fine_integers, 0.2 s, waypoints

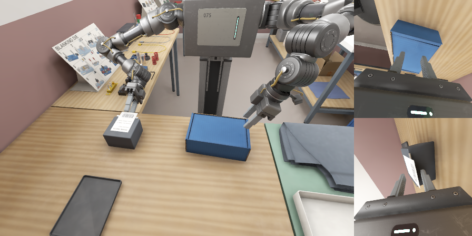R 545 -360 84, 94 -1 -33, -33 0 -94, 40. L 591 120 142, -3 -37 -93, 100 -3 -2, 43. Base. Camera 1053 -21 578, -70 -17 -69, -19 98 -5
54491,-35984,8440,-14501,14645,-10332,4024,59078,11985,14229,20527,19901,-4192,4251,0,0,0

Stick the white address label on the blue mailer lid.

54479,-35989,8449,-14503,14644,-10334,137,59068,11989,14234,20527,19898,-4187,4251,-2,-1,4
